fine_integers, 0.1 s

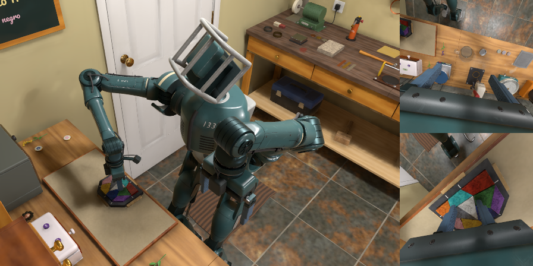R 365 -191 55, 0 0 -100, 43 90 0, 46. L 408 363 516, 0 0 -100, 0 100 0, 110. Base. Camera 797 626 1161, -55 -49 -68, -70 72 4
36482,-19095,5540,6961,30612,64,4607,40750,36256,51624,-13,31402,-9,11000,0,0,0

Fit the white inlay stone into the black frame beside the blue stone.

36479,-19097,5537,6968,30613,70,5361,40721,36274,51631,-13,31402,-10,11000,-20,1,0
